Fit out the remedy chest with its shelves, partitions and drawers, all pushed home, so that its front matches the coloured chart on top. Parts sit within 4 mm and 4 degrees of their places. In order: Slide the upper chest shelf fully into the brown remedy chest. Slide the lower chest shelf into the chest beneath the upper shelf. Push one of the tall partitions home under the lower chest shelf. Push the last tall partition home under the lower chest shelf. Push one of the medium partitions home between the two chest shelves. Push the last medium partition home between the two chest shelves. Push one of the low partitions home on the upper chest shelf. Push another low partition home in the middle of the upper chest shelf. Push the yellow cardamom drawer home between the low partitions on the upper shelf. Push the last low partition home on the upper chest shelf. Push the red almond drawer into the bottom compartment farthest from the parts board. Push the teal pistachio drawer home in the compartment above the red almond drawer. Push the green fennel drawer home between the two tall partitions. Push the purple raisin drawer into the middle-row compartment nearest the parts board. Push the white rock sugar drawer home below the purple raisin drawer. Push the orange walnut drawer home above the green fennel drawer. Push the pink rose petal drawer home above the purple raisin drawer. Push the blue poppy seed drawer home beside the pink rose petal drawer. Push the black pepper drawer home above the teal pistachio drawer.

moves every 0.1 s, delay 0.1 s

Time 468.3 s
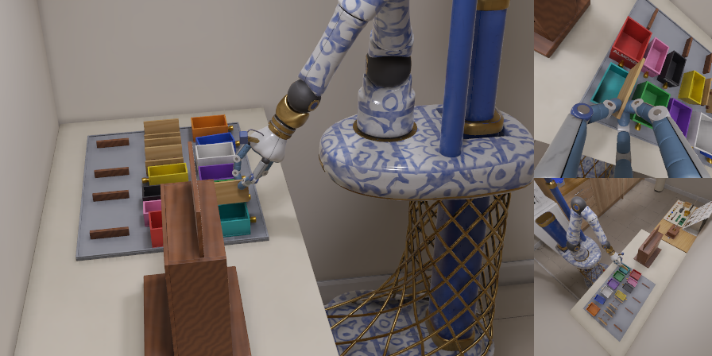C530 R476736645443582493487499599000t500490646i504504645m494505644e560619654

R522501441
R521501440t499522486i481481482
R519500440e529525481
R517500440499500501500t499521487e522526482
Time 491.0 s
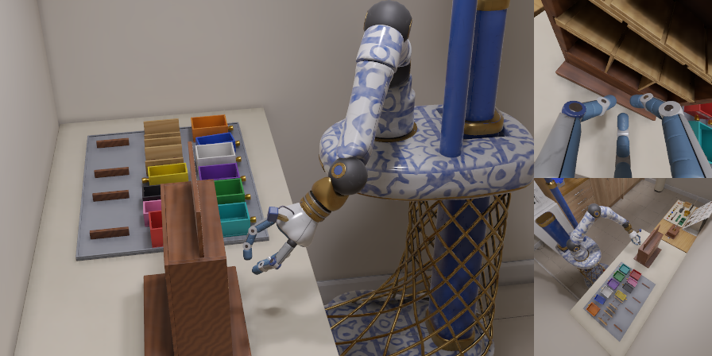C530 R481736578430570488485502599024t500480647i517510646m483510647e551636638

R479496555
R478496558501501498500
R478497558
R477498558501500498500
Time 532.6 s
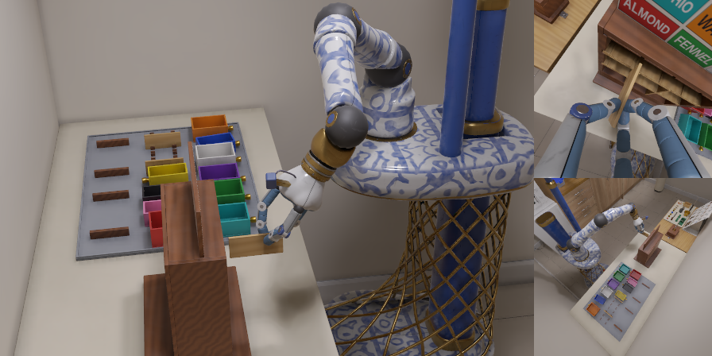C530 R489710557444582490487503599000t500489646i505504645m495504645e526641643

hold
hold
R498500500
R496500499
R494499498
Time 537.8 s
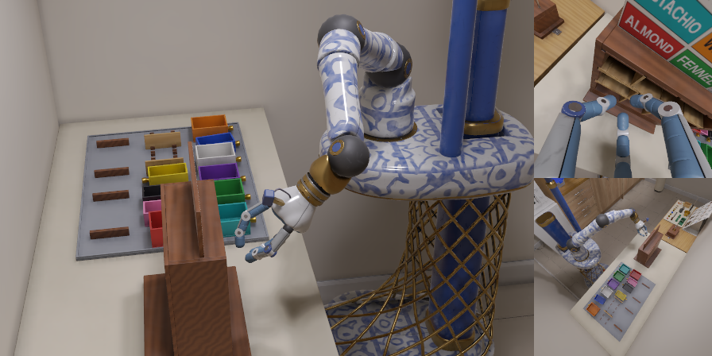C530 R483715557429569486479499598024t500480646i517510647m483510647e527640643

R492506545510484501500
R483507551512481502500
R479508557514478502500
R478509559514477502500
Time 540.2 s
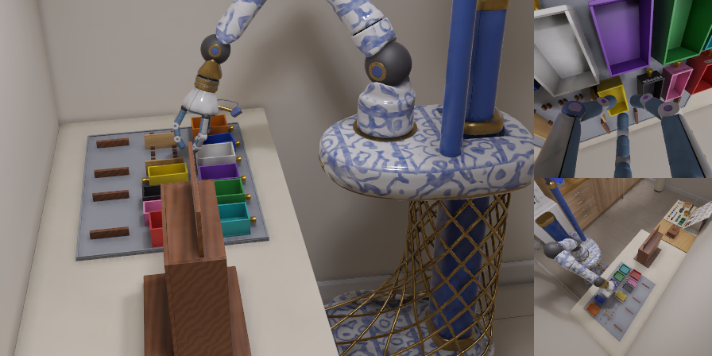C530 R437740709473594478459468415023t500480646i517510647m483510647e512627737

R478509557515477504500
R478510557515477504500
R479509555514478503500
R482507547512481503500
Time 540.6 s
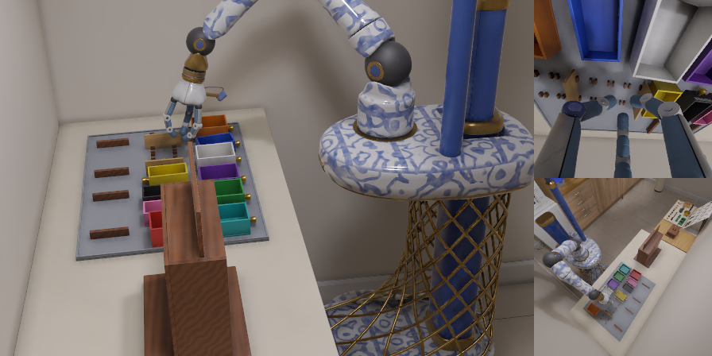C530 R429744736475596489493487401023t500480646i517510647m483510647e509637747

R486506537509485503500
R490507523506491502500
R494509511504495501500
R497506503
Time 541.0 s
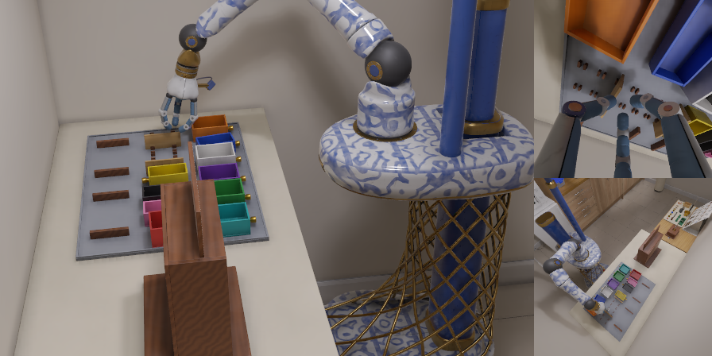C530 R424748751475597495513498401023t500480646i517510647m483510647e507643751

R499501501
hold
hold
R500504500
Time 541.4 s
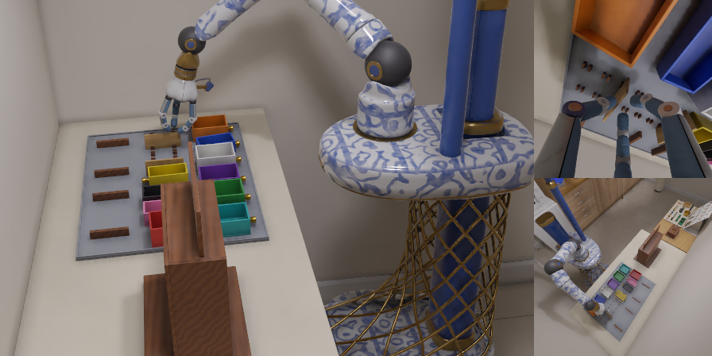C530 R423749751475597496514499401023t500480646i517510647m483510647e507643751

R500507500
R500509500500501499500
R500509500t500502501i497498500m503499500
R499508499t500504501i495497500m505497500
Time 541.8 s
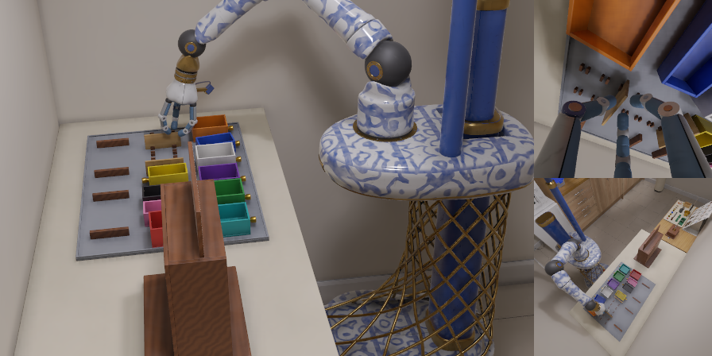C530 R423752752476597496513499401023t500480646i517510647m483510647e505645751

R500507499t500505500
R500505500t500506500i495497500m505497500
R500503500t500506500i495497500m505497500
Rt500505500i495497500m505497500
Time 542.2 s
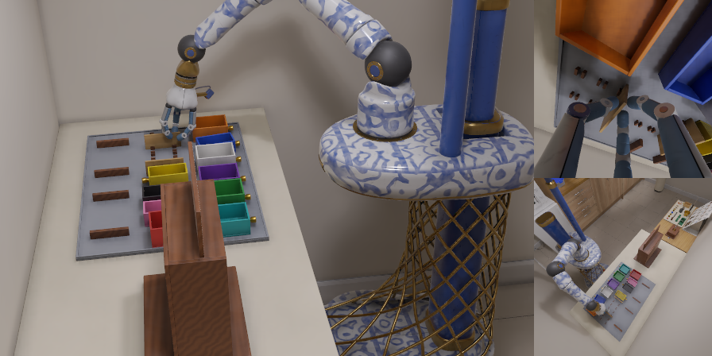C530 R423755751475597496513499401012t500486647i512507647m488507647e504646751

Rt500501499i494496499m505497499
Rt500500499i499499499m506496499
Rt500503498i497498498m503498498
Rt500513494i489493493m510493493
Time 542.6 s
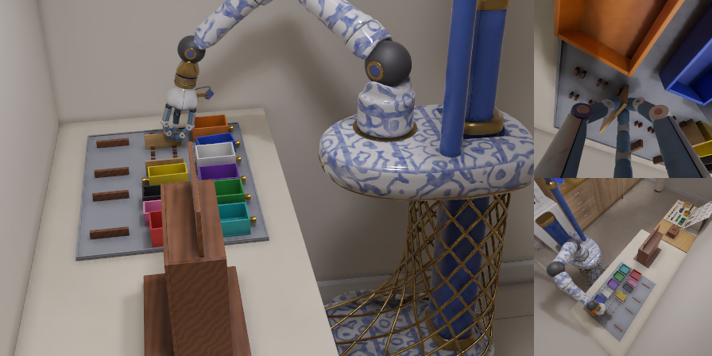C530 R423755751475597496513499401005t500486647i508505647m493505647e504646751

Rt500521489i479487485m519488485
Rt500525485i474483479m525484479
Ri476484480m524484480
R501498500t500523486
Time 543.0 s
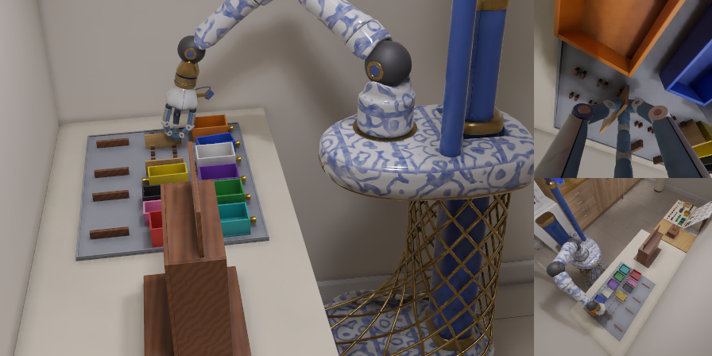C530 R423755751475597496513499401000t500490646i505505646m495505646e504646751

R501489499i477484480
R501478497m523483480
R505468489
R509462480m524484479
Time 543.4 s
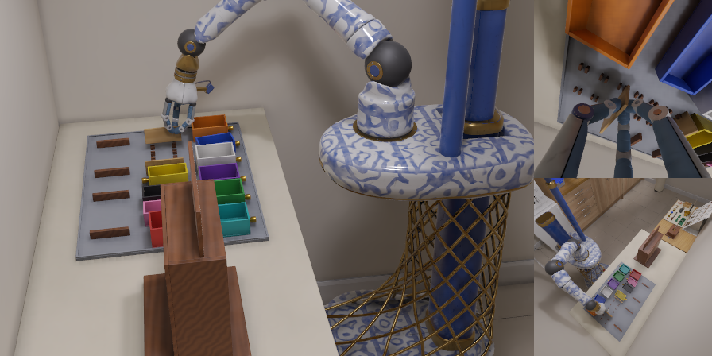C530 R424748750475597496513499401000t500490646i505505646m494505646e506643750

R515468470i478483481
R519478461
R522486453
R525490448
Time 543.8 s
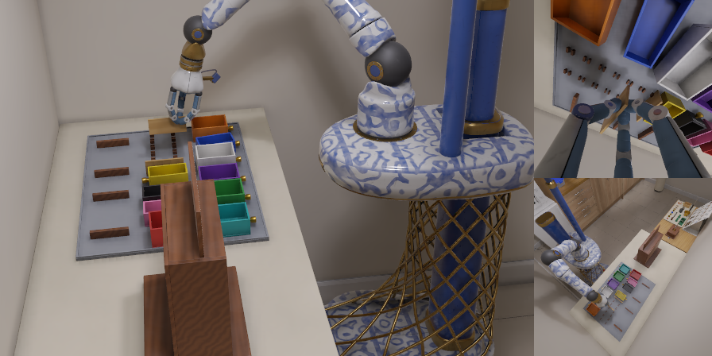C530 R431735733475597496513500401000t500490646i505505646m495505646e513628739

R527491445
R527491444
R527491444
R526491444
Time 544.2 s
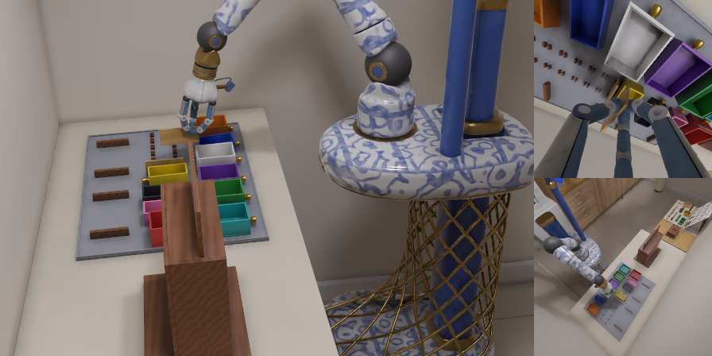C530 R443731708475597497513500401000t500490646i505505646m495505646e518618725

R527491445499499500500i479482481m524483478
R526490445
R527490445
R527491445
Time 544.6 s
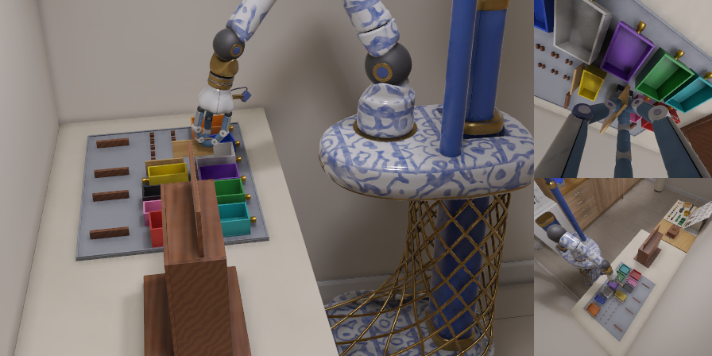C530 R452728686474596496514500401000t500490646i505504646m495505645e523613714

R526491445
R526491445
R527491445499500499500t500522486i480482482
R527491445
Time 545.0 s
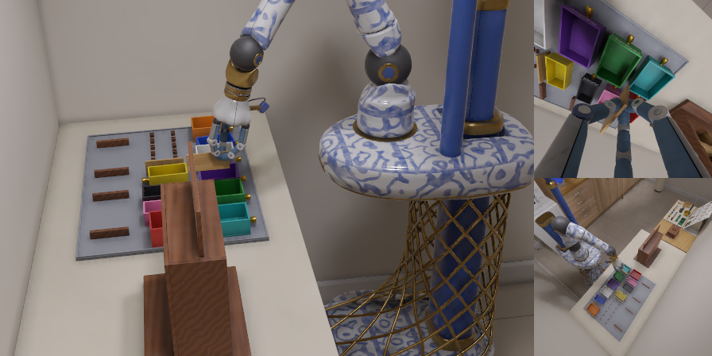C530 R464723658474597496513500401000t500490646i505504646m495505645e528610700

R527491445
R526491445
R526491445
R527491445e494507479
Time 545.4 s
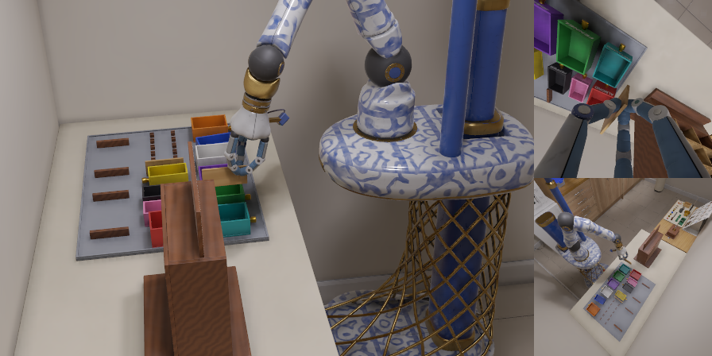C530 R475719633474597496513499401000t500490646i506504646m495504645e528611690

R527491445m524482478
R526491445
R527491445
R527491445
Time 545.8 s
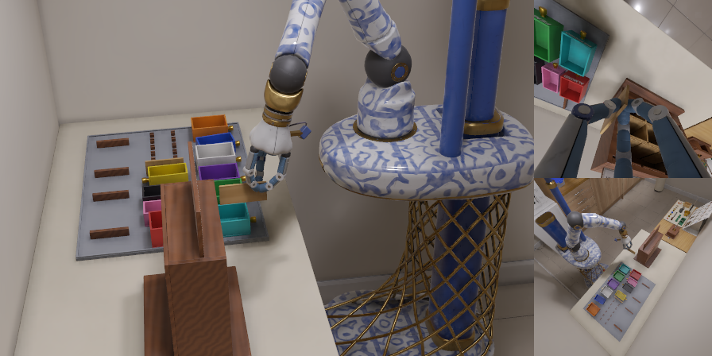C530 R486715608474597496513499401000t500489646i506504646m495504645e525616678

R526491446i481482483
R525491447
R522492452
R515493459
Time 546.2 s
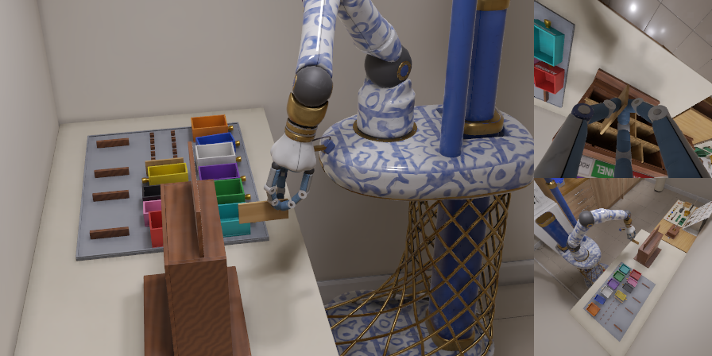C530 R497711584474597496513500401000t500489646i506504646m495504645e525624663

R501494465
R487496471
R480498481
R480499491
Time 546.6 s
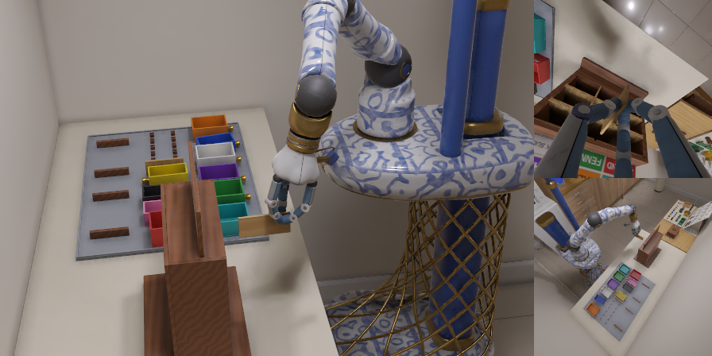C530 R493709572475597496513500401000t500489646i506504646m495504645e523633653

R488499497i482482484m524481477
hold
R500499500499500501500
hold
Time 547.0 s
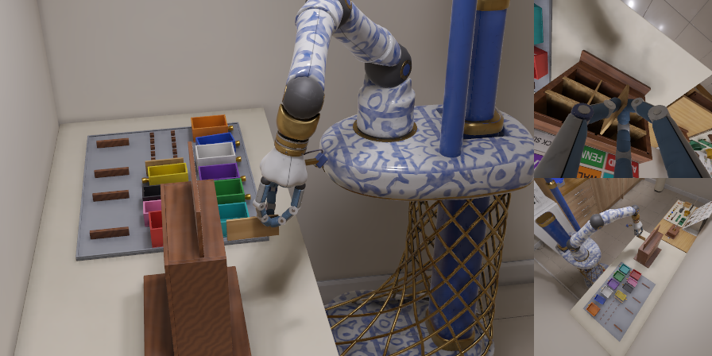C530 R490709571474596495513499401000t500489646i506504646m495504645e522634653

hold
R496501501501502500500
R493501502502503500500
R495501501502502500500
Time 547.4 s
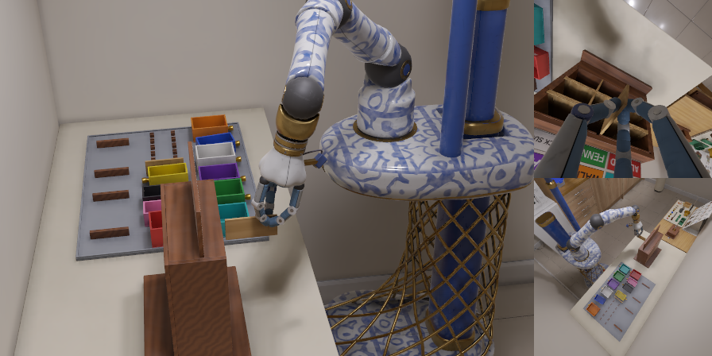C530 R488709572474596497511500401000t500489646i506504646m495504645e521635652

hold
hold
Ri483482485
hold
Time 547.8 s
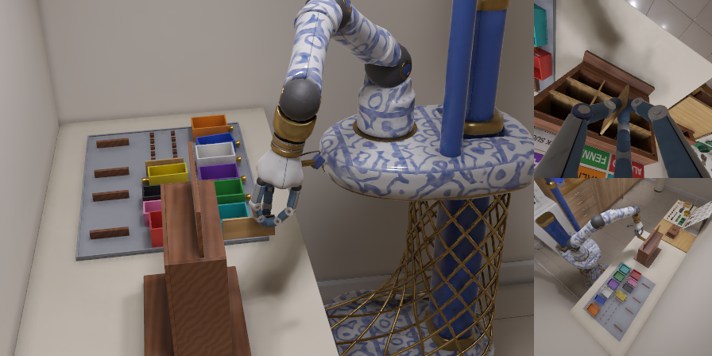C530 R488710572474596498511501401000t500489646i506504646m495504645e521636651

R497499500
R495499500
R494500500
R494500500
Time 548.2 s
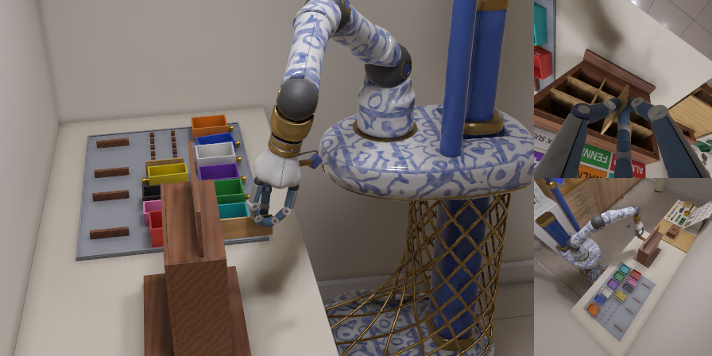C530 R486709572474596498510501401000t500489647i506503646m495504645e521636651

R494500499
R495500499
R497500500
hold
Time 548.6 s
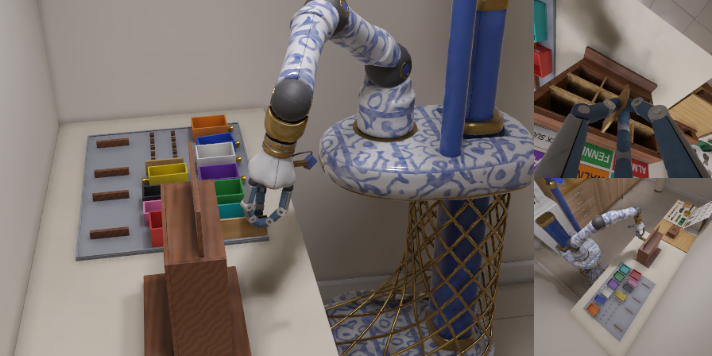C530 R484710571474596498510501401000t500489647i506503646m495504645e520637651

Rt500524486i484483486m523481477
hold
R499500500
R493500499
R487500497500501499500
R484500496
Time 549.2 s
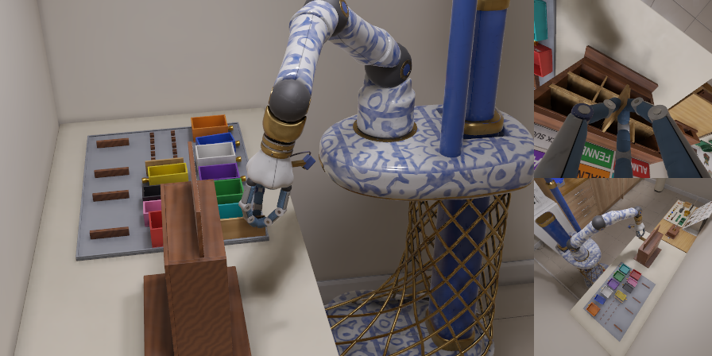C530 R482710571474597498510501401000t500489647i506503646m495504645e519639650

R484500497t500518490i488487491m519486484
R489499498t500506497i496495497m507494495
R493500499t500499500i501500500m499500500
R496500499t500499500i501500500m499501500
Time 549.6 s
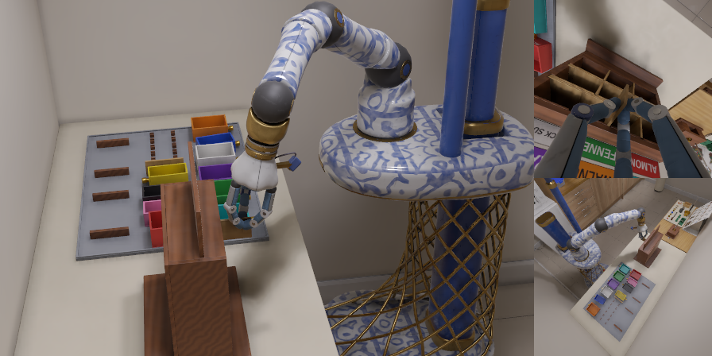C530 R476710570475597498510501400002t500488647i507504646m495504645e517643648

R497499500t500499500i501501500m498501500
Rt500499499i502501499
Rt500495499i506503499m494503500
R500500499t500492499i510506499m489505500
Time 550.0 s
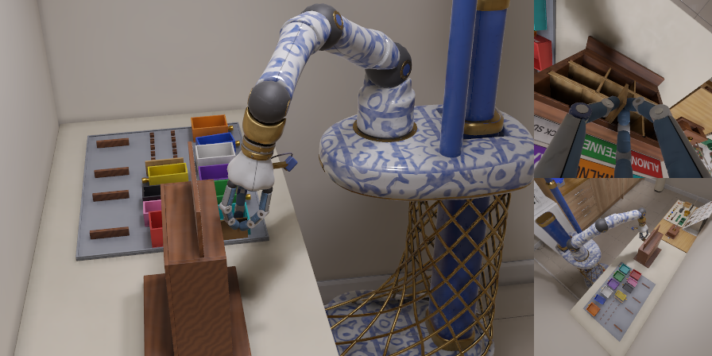C530 R475710570475597498510501400007t500485647i509505646m493506646e517643648

R502500499500500501500i508505501
R509503501499500507500t500498500i505503501m494503501
R516506503498499515500
R522508504497499521500e525473507
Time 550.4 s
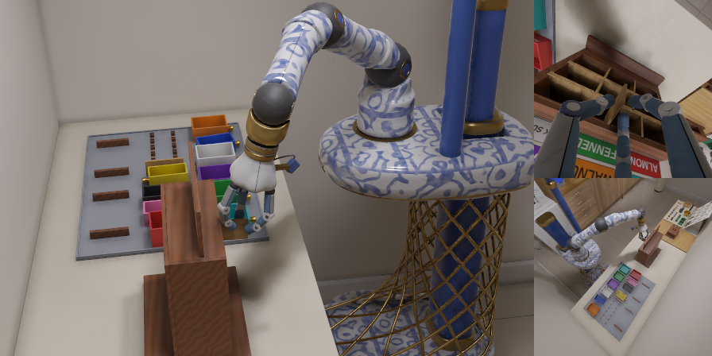C530 R477711570467594498510501400024t500479646i517510646m483510646e521638649

R525509504496499523500t500501500e530477503
R525509505496498523500
R523509506497498521500
R513506509498500513500
